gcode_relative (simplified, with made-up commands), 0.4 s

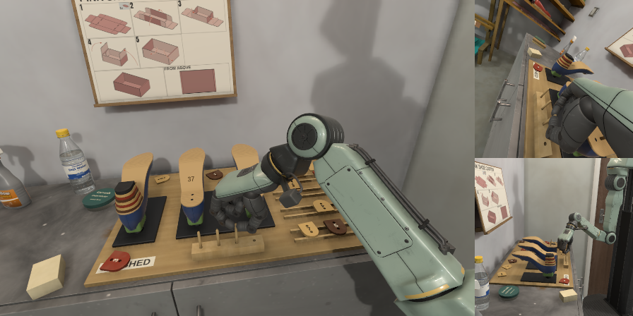R 488 121 73, 7 5 -100, 78 62 9, 0, tips 22 44 128, 25 64 131, 8 53 85, -14 49 75. Base. Camera 144 282 423, 80 -41 -43, -47 -88 -5

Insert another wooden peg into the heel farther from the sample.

G91 G1 X5.4 Y-7.4 Z49.3 A0.0 B0.3 C-0.5 S0.0
M100 (middle) 0.0 0.1 -3.5
M100 (ring) 0.0 1.1 -3.5
